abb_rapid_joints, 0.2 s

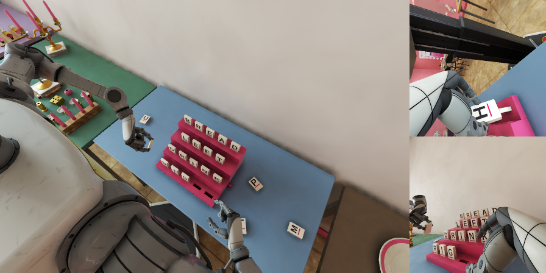R joints 5 79 -89 122 52 50 18, 264 -238 113, 11 87 -48, 85 16 50, 36, tips 13 15 134, 17 86 135, 7 47 80, -11 43 71. L joints 37 73 -78 122 -66 40 36, 321 148 158, 33 -56 -76, 90 43 8, 22, tips 14 -24 134, 17 -74 136, 7 -49 67, -11 -46 60. Torso joints 811. Base. Camera 133 -308 852, 44 33 -83, 58 -81 -2
T_ROB_R: MoveAbsJ [5.2,79.1,-89.2,122.4,52.2,50.3,18.0], vmax, fine, tool0;
T_ROB_R: g_MoveTo 35.8;
T_ROB_R: Set_thumb [12.7,14.6,134.0];
T_ROB_R: Set_index [16.6,86.0,135.4];
T_ROB_R: Set_middle [6.9,47.1,79.9];
T_ROB_R: Set_ring [-10.8,43.4,71.2];
T_ROB_L: MoveAbsJ [36.6,73.4,-77.9,122.3,-66.5,40.2,35.6], vmax, fine, tool0;
T_ROB_L: g_MoveTo 21.6;
T_ROB_L: Set_thumb [14.2,-23.9,133.9];
T_ROB_L: Set_index [16.6,-74.4,135.5];
T_ROB_L: Set_middle [7.1,-49.0,67.5];
T_ROB_L: Set_ring [-10.9,-46.5,60.1];
Set_torso [811.3];
Set_base [0.0,0.0,0.0];

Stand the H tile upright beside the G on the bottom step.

T_ROB_R: MoveAbsJ [11.9,83.6,-91.6,120.1,40.1,46.3,23.6], vmax, fine, tool0;
T_ROB_R: g_MoveTo 36.2;
T_ROB_R: Set_thumb [12.8,14.7,134.1];
T_ROB_R: Set_index [16.6,86.2,135.4];
T_ROB_R: Set_middle [6.9,47.1,80.0];
T_ROB_R: Set_ring [-11.0,43.6,70.9];
T_ROB_L: MoveAbsJ [26.9,69.7,-74.9,123.7,-62.7,30.0,29.2], vmax, fine, tool0;
T_ROB_L: g_MoveTo 6.2;
T_ROB_L: Set_thumb [15.1,-40.3,130.1];
T_ROB_L: Set_index [18.7,-57.5,131.3];
T_ROB_L: Set_middle [7.1,-48.2,68.1];
T_ROB_L: Set_ring [-10.9,-45.7,60.8];
